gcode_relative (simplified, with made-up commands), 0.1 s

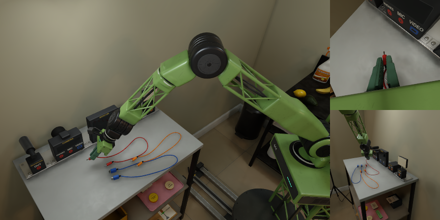R 1086 66 52, 57 20 -80, 23 -97 -8, 10. Base. Camera 798 797 1000, -3 -76 -65, -100 -2 7

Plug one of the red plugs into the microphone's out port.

G91 G1 X13.4 Y11.1 Z0.3 A-0.5 B-0.8 C-3.3 S0.0
